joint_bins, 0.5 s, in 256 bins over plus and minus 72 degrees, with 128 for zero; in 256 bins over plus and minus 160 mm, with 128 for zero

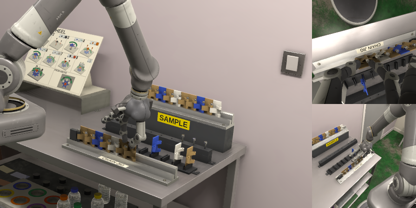R joints 34 32 21 121 -7 37 -112, 505 -65 111, 2 21 -98, 8 97 21, 21, tips 0 -21 175, 30 125 157, 0 23 182, -30 125 157. Torso joints 863. Base. Camera -623 -1370 775, 66 69 -29, 74 -67 8

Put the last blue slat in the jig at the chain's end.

116 141 128 94 110 154 117 31 128 128 128 128 128 128 128 125 125 128 128 128 128 128 128 128
